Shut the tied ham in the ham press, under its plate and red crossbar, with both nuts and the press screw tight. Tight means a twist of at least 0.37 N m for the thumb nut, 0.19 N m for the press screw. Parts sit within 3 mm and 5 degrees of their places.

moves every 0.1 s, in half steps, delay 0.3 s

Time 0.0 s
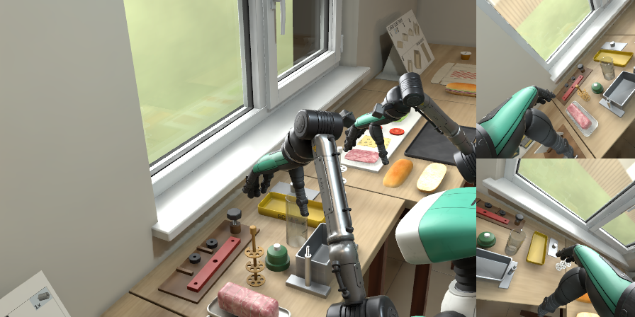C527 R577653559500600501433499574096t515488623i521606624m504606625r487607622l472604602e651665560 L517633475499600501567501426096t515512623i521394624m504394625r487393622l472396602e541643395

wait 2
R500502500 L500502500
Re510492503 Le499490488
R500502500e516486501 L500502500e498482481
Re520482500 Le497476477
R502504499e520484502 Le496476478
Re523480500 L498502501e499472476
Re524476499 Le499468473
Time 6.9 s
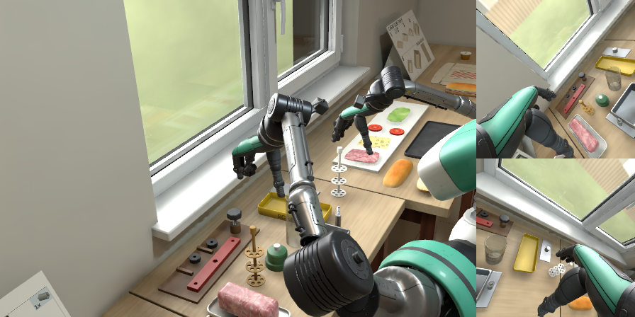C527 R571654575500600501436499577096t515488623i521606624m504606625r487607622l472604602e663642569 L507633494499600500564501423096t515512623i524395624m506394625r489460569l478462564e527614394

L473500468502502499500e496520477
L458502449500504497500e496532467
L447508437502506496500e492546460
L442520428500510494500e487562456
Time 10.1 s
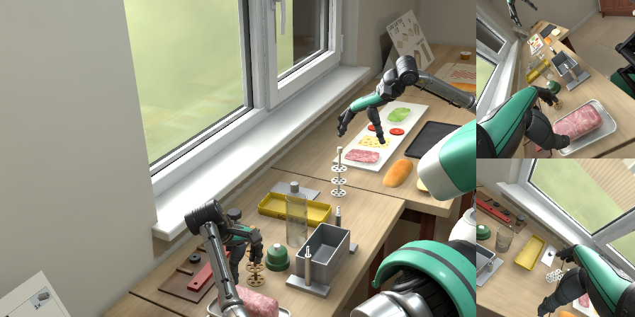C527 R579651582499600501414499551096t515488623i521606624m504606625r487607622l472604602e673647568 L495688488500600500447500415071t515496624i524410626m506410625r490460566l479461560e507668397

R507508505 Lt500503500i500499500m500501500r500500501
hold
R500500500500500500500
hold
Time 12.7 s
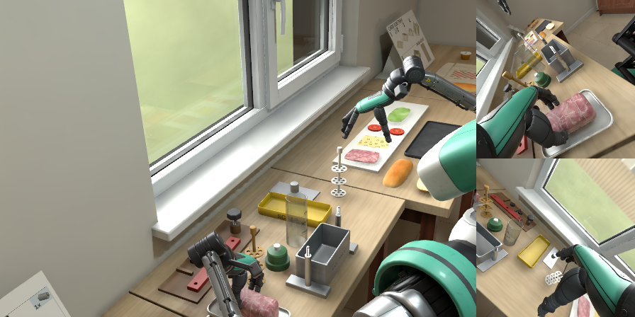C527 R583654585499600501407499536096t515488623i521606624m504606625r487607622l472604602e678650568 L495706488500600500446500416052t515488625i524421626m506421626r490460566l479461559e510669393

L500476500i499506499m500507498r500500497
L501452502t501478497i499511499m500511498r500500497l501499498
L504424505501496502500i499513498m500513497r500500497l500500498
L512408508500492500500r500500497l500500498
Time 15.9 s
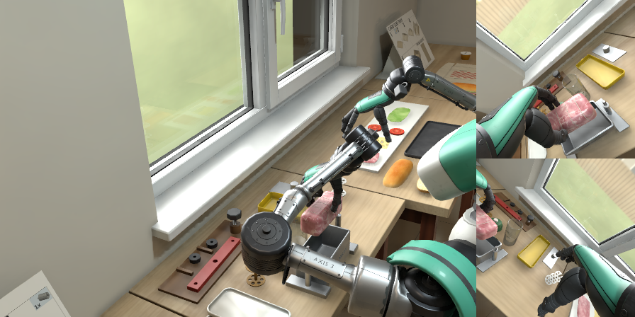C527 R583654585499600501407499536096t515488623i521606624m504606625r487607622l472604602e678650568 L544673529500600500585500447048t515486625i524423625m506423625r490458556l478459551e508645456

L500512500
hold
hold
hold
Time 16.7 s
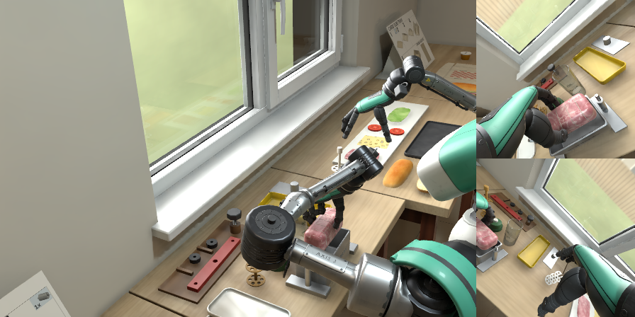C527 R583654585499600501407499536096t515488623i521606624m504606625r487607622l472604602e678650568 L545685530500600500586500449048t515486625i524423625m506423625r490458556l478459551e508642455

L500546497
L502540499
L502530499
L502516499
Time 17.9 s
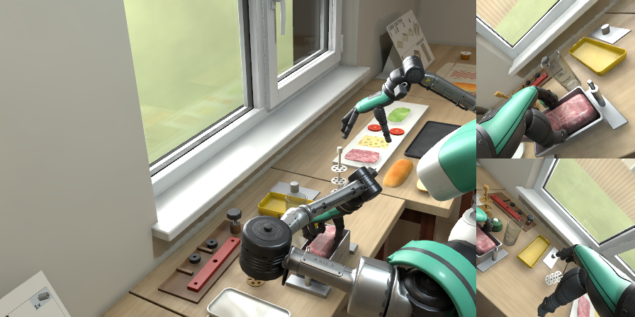C527 R583654585499600501407499536096t515488623i521606624m504606625r487607622l472604602e678650568 L545698529500600500586500449048t515486624i524422626m506422626r490457556l478459551e507648455

L500474500t500504500i500497500m500497500e502482496
L500460500t500504500m500498500
L502452499t500501500r500501504l501502502
L502460499t500499500m500500499l500502505
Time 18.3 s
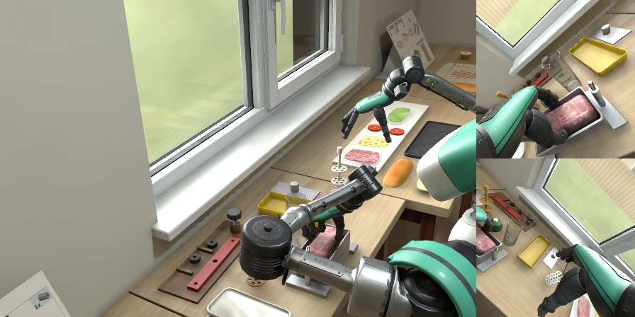C527 R583654585499600501407499536096t515488623i521606624m504606625r487607622l472604602e678650568 L545697529500600500586500449053t515487624i525420626m507419626r490457556l478459551e507648455

L500470500i499500500r500502507
L500484500
Lr500501504l500499503
Ll500499503
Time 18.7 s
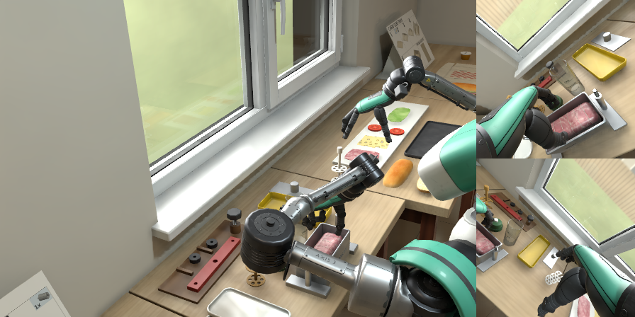C527 R583654585499600501407499536096t515488623i521606624m504606625r487607622l472604602e678650568 L545688529500600500586500449056t515489624i525418626m507418625r490458560l478461554e508644455

Lr500500502
hold
Rr500499500
Ri501500500m501500500r500480501l501492504 Ll501501501
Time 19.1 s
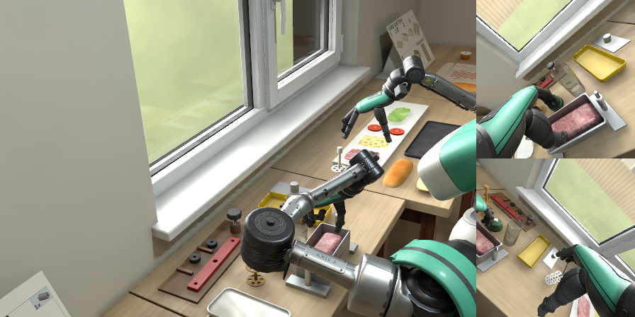C527 R583654585499600501407499536096t515488623i521606624m504606625r487607622l472604602e678650568 L545687529500600500586500449055t515488624i524418626m507419625r490460565l478460558e508643455

Ri502500500m502500500r501448487l503463506
Rr502437457l507439486
Ri502500500r502456447l507444457
Rr502484459l505472452
Rr501498486l501496471
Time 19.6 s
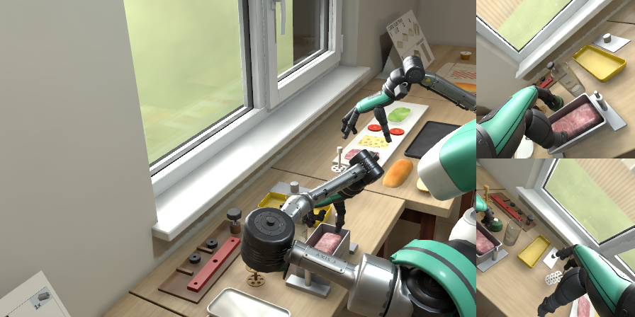C527 R583654585499600501407499536096t515488623i522605624m505606625r488584622l473593607e678650568 L545687529500600500586500449055t515488624i524418626m507419625r490459566l479461559e508643455

Rr500500498l500501493
R498498501t500502501i500494501m500497500r500500497l500500497 L499494498500502500500
R486490512500502500500t500508501i500489501m500492500l500500498 L489468493500506500500
R469484526500506500500t500511501i500486501m500488500 L477438482500510500500
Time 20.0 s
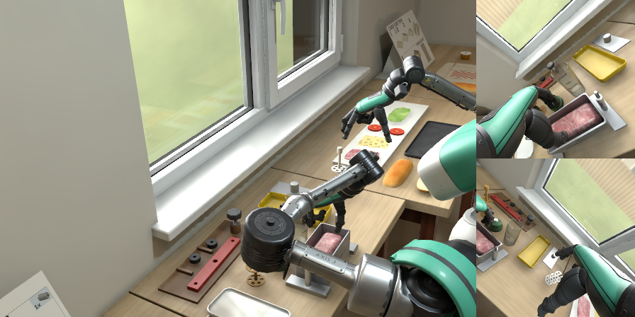C527 R583654585499600501407499536096t515488623i524605624m506606625r490540569l479539562e678650568 L545687529500600500586500449055t515488624i524418626m507419625r490460566l479461559e508643455

R446500545500512500500t500512501i500488500m500488500 L455424465500520500500
R431524558499516498500t500512500i500489500m500488500 L435428448500530500500e472496393
R423544564500516500500t500512500i500489500m500488500 L422436438500536500500e473508371
R425552563502516499500t500512500i500489500m500488500 L419442435500538500500e485514374
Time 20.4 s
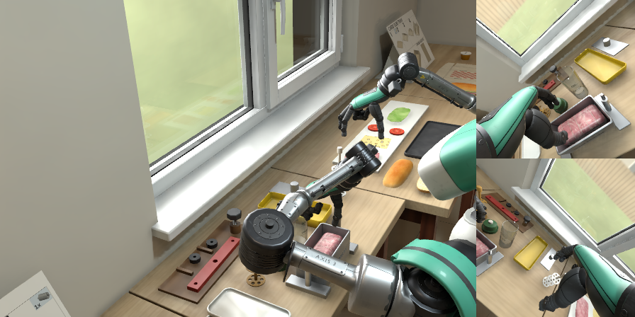C527 R579652589499600500408499539083t515497624i524593626m506597625r490540566l479539560e674648569 L542679527500600500583500445055t515488624i524418626m507419625r490460566l479461559e507642451

R428558563503518500500t500512500i500496500m500489500e439504502 L422450435499538498500
R431560564501518502500t500504500i500496500m500495500e436506499 L422454435499540498500
R434562561501516502500t500503500m500496500 L419460435500540500500
R434570558501514502500t500499500i500499500m500499500 L419468435500540500500
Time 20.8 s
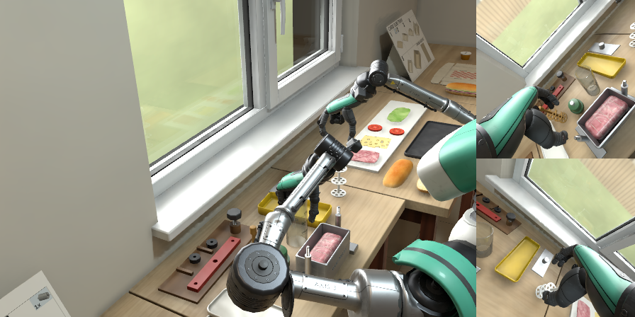C527 R563661602501600500413501549055t515511624i524579626m506582625r490540566l479539560e660649570 L527666514500600500567500426055t515488624i524418626m507419625r490460566l479461559e503642427

R434570558503514500500t500510499i499495499m500494499r500501498l500500499 L419476435500538500500
R435574560503516500500t500501500i500499500m501499500r500501500l501500500 L420482436500538500500
R439576554501514502500t500508499i500496499m500496499r500500499l500500499 L428494443500534500500
R445578549501512502500t500498500i500502500m500502500r500500501l500500501 L442506452500528500500
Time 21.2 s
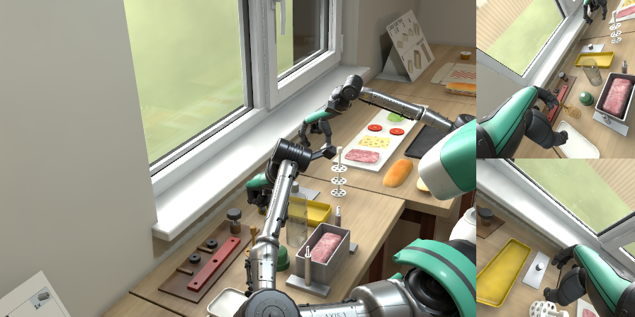C527 R549674614500600499419501558047t515515625i524577626m506577625r490540566l479539560e646651569 L510659500500600500543500410055t515488624i524418626m507419625r490460566l479461559e505648406

R460574536503510500500t500498500 L461518470500520500500
R474568525503508500500 L480522483
R489554515 L494516492498504501500
R497538505
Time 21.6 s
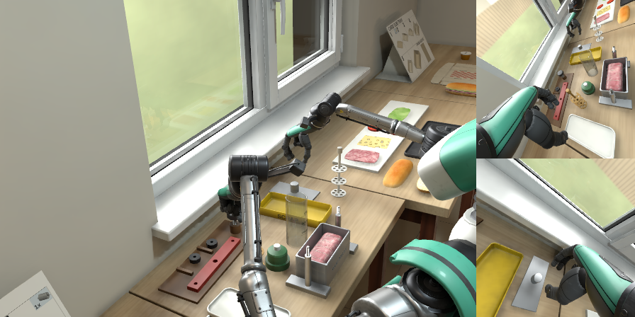C527 R537689624501600499424501565040t515520624i523575625m506575625r490540566l479539559e627654563 L497658489500600501522500403055t515488624i524418626m507419625r490460566l479461559e509653394

R501520502
hold
L500500500
hold
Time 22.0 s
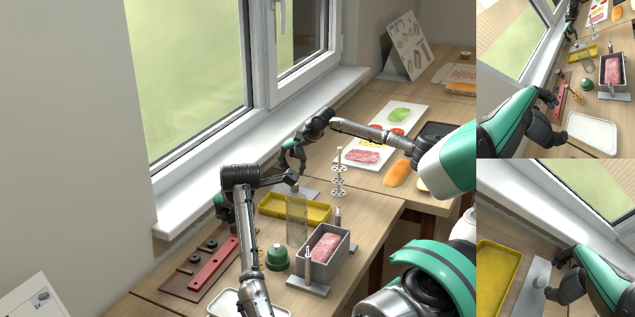C527 R535700626501600499426501567044t515517624i523576625m506576625r490540566l479539560e620658560 L495661487500600500519500402055t515488624i524418626m507419625r490460566l479461559e510654392

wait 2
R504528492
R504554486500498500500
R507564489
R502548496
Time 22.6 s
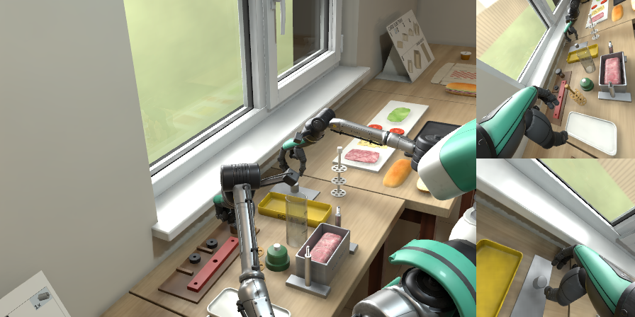C527 R535700626501600500426501567044t515517624i523576625m506576625r490540566l479539560e621659560 L495661488500600500519500402055t515488624i524418626m507419625r490460566l479461559e510654392

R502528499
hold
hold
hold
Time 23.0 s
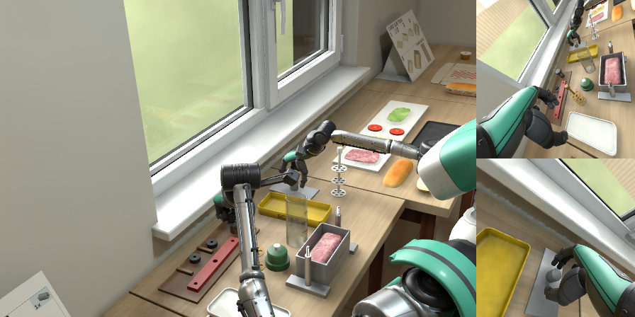C527 R536711625501600500425501567044t515517624i523576625m506577625r490540566l479539560e625664562 L495661488500600500519500402055t515488624i524418626m507419625r490460566l479461559e510654392

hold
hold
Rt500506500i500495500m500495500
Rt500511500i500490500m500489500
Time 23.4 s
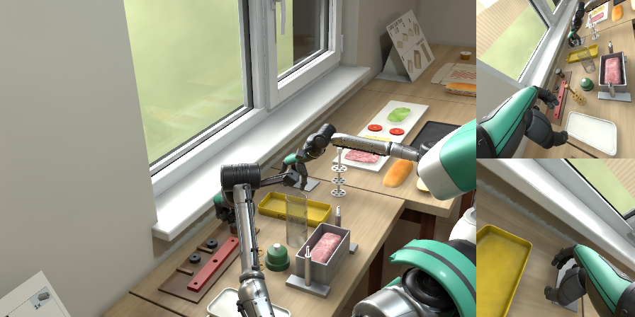C527 R536712624501600500425500566044t515517624i523576625m506576625r490540566l479539560e625665562 L495661487500600500519500402055t515488624i524418626m507419625r490460566l479461559e510654392

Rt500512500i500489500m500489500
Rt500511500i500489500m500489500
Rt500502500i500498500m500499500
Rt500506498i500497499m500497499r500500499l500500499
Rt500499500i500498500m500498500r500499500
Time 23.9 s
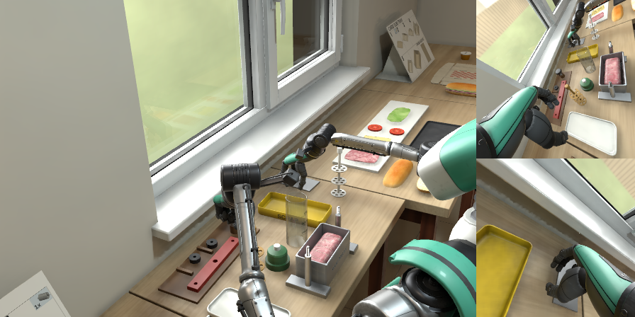C527 R536712624501600500425500566027t515526624i523568625m506567625r490540566l479539560e625665562 L495661487500600500519500402055t515488624i524418626m507419625r490460566l479461559e510654392

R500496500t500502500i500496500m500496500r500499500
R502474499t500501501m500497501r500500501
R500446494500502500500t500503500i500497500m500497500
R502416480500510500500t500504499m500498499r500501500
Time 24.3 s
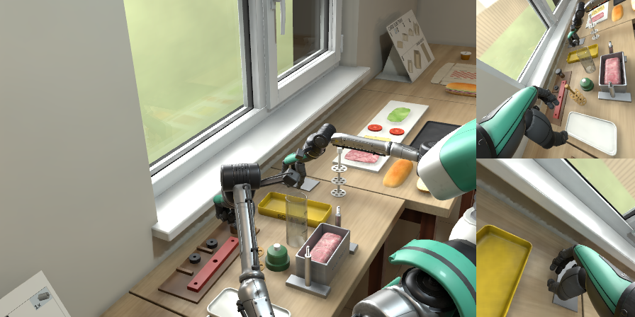C527 R536712624501600500425500566015t515532623i523563625m506563625r490540566l478539559e625665562 L495661488500600500519500402055t515488624i524418626m507419625r490460566l479461559e510654392

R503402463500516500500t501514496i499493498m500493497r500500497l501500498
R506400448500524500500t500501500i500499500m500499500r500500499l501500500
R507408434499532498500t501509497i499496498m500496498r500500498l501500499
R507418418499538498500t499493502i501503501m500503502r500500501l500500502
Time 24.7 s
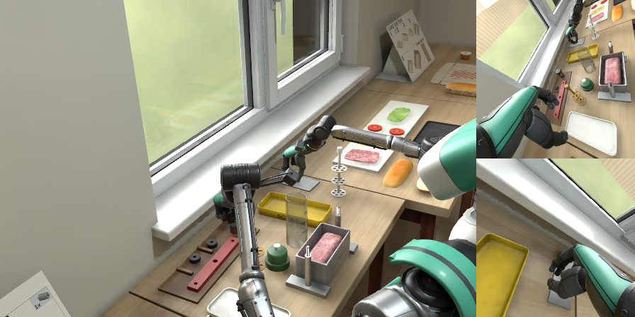C527 R536702623500600500427500569010t515534624i523559625m506559625r490540566l478539559e626661563 L495661488500600500519500402055t515488624i524418626m507419625r490460566l479461559e510654392

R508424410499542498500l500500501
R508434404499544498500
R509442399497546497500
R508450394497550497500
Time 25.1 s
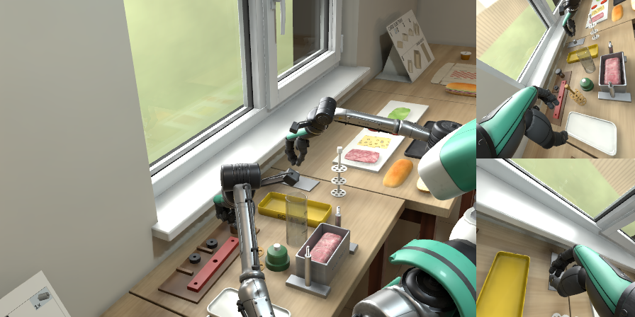C527 R537683610500600500443500582000t516541622i523555624m506556623r490540565l479539558e632651565 L495661488500600500519500402055t515488624i524418626m507419625r490460566l479461559e510654392

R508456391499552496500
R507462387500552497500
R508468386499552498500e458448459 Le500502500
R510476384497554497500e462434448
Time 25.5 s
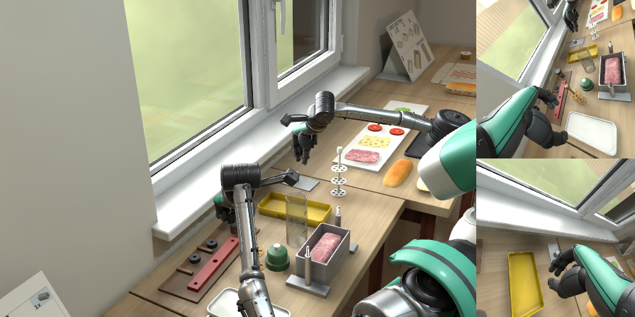C527 R539671590499600500473500596009t515535624i524558625m506558625r490540566l479539559e630643563 L495661488500600500519500402055t515488624i524418626m507419625r490460566l479461559e510654392

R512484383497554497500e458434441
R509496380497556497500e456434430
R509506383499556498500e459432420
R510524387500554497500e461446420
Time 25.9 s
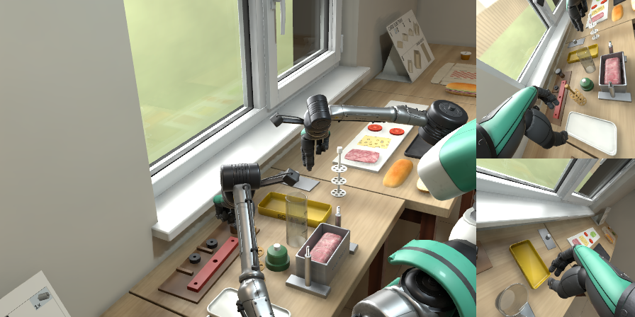C527 R541664567499600500510500600009t515534624i524558625m506558625r490540566l479539559e622633555 L495661488500600500519500402055t515488624i524418626m507419625r490460566l479461559e510655392

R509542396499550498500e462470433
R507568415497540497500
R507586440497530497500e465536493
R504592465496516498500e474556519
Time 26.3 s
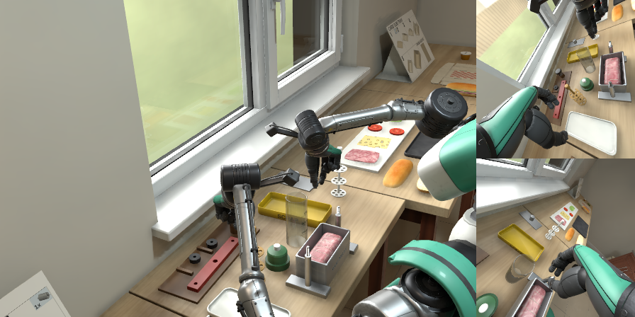C527 R544666543499600501546500589009t515534624i524558625m506558625r490540566l479539559e615620540 L495661487500600500519500402055t515488624i524418626m507419625r490460566l479461559e510655392

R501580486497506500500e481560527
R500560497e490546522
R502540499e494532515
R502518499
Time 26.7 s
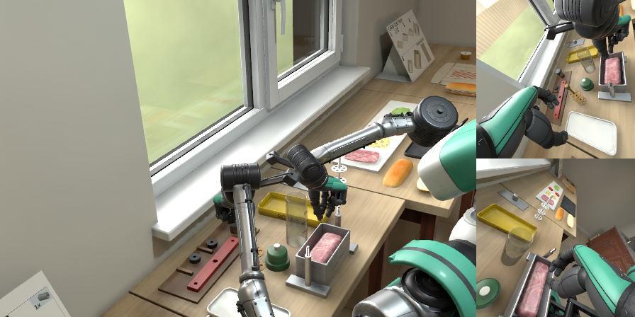C527 R545682530500600500564500577009t515534624i524558625m506558625r490540566l479539559e608625537 L495661487500600500519500402055t515488624i524418626m507419625r490460566l479461559e510654392

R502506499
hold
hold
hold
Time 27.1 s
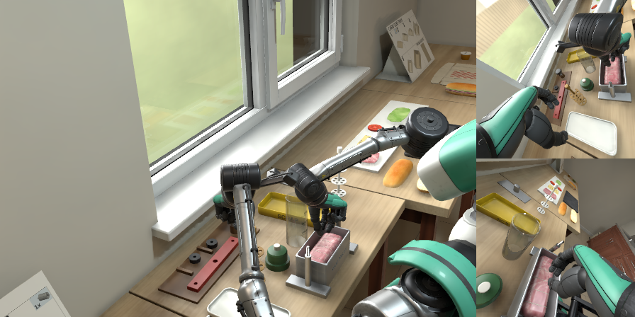C527 R545691530500600499565500576009t515534624i524558625m506558625r490540566l479539559e606633540 L495661488500600500519500402055t515488624i524418626m507419625r490460566l479461559e510655392

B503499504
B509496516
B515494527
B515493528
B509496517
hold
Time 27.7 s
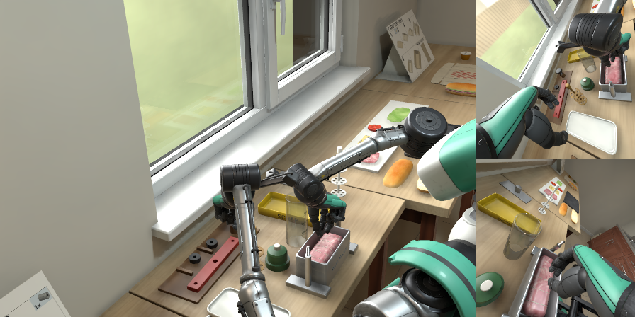C527 R543691529500600500563500577009t515534624i524558625m506558625r490540566l479539559e604633541 L494661486500600500521500402055t515488624i524418626m507419625r490460566l479461559e510655391

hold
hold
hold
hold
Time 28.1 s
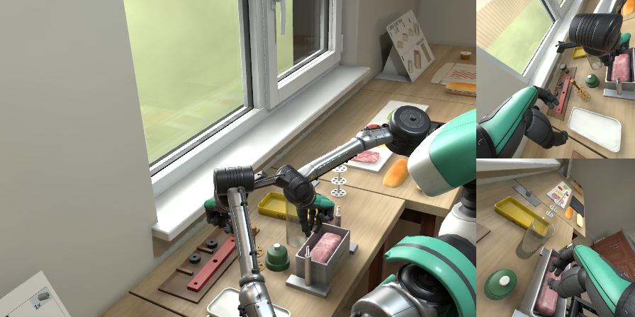C527 R537691530500600499559501581009t515534624i524558625m506558625r490540566l479539559e598633544 L491662485500600500526500403055t515488624i524418626m507419625r490460566l479461559e512655390

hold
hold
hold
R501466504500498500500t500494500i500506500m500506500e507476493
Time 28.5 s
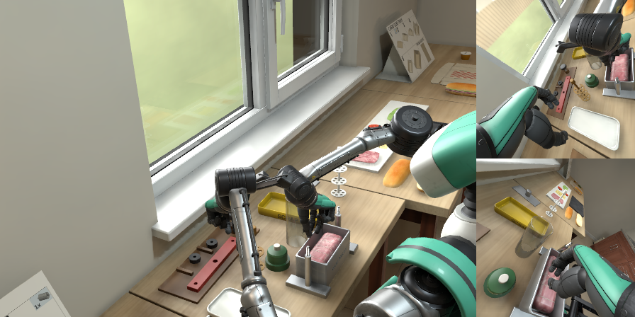C527 R538691530500600499559500581009t515534624i524558625m506558625r490540566l479539559e598633544 L491661484500600500526500404055t515488624i524418626m507419625r490460566l479461559e513655390

R501436514500496500500t500489500i500512500m500512500e517452485
R501420539500488500500t500484500i500516500m500517500
R501430566500478500500i500513500e539454509
R503446592500472500500e551448512
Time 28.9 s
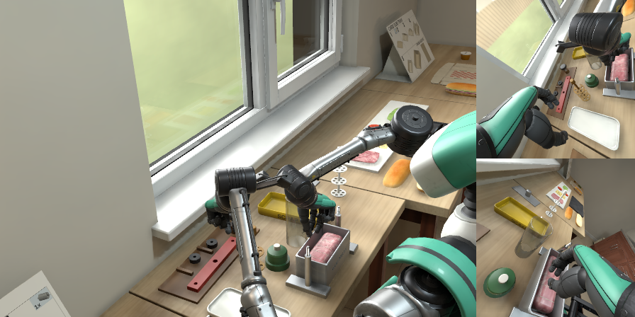C527 R538689530500600500559500581011t515534624i524559625m506559625r490540566l479539559e598631544 L491661484500600500526500404055t515488624i524418626m507419625r490460566l479461559e512655390

R502462605500468500500e556454516
R503474609498466501500e552476531
R502484612501464502500
R502494612501464502500
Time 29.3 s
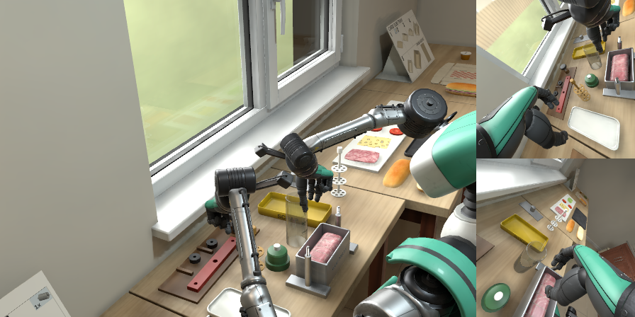C527 R538675542500600499548500588042t515519624i524576625m506576625r490540566l479539559e606620544 L491661484500600500526500404055t515488624i524418626m507419625r490460566l479461559e512655390

R502500612501464502500
R502506612501464502500
R502508612501464502500
R501512613501464502500
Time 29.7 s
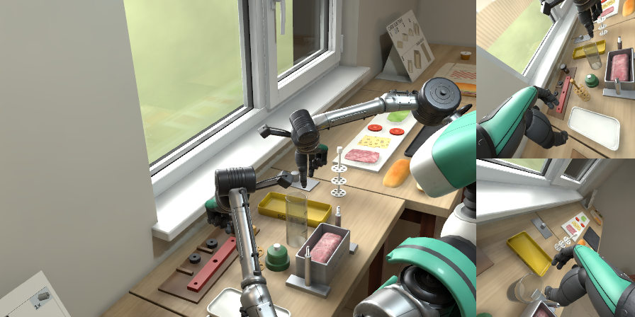C527 R538671565501600499524501597044t515518624i524576625m506576625r490540566l479539559e616618552 L491661484500600500526500404055t515488624i524418626m507419625r490460566l479461559e512655390

R501516613501464502500
R502522612501464502500
R501524610500466503500
R501528610500466503500
